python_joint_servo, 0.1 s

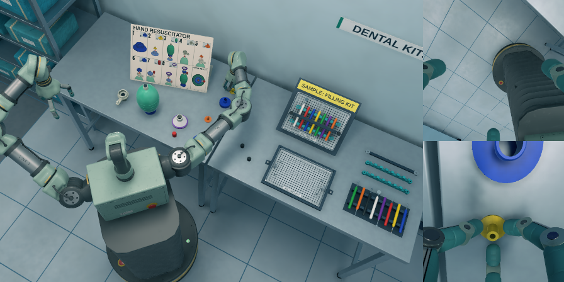R joints 90 68 -90 57 -126 110 112, 477 -629 24, 0 0 -100, 93 36 0, 27, tips 0 -22 147, 19 11 146, -19 11 146. L joints 135 37 -101 93 -102 131 -60, 434 202 321, 0 0 -100, 36 -93 0, 119, tips 0 68 147, 58 -34 147, -58 -34 147. Torso joints 284. Base. Camera -589 -91 1673, 43 -18 -89, -31 -95 4
right.servo_j([1.576, 1.186, -1.565, 0.992, -2.195, 1.914, 1.962])
right.gripper.move(0.027)
right.move_thumb(0.000, -0.022, 0.147)
right.move_index(0.019, 0.011, 0.146)
right.move_middle(-0.019, 0.011, 0.146)
left.servo_j([2.348, 0.647, -1.762, 1.621, -1.774, 2.294, -1.041])
left.gripper.move(0.119)
left.move_thumb(0.000, 0.068, 0.147)
left.move_index(0.058, -0.034, 0.147)
left.move_middle(-0.058, -0.034, 0.147)
torso.move(0.284)
base.move(0.000, 0.000, 0.000)

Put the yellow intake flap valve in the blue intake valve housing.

right.servo_j([1.575, 1.187, -1.564, 0.993, -2.194, 1.914, 1.963])
right.move_thumb(0.000, -0.020, 0.147)
right.move_index(0.017, 0.010, 0.146)
right.move_middle(-0.017, 0.010, 0.146)
left.gripper.move(0.120)
left.move_index(0.059, -0.034, 0.147)
left.move_middle(-0.059, -0.034, 0.146)
base.move(0.000, 0.000, 0.001)
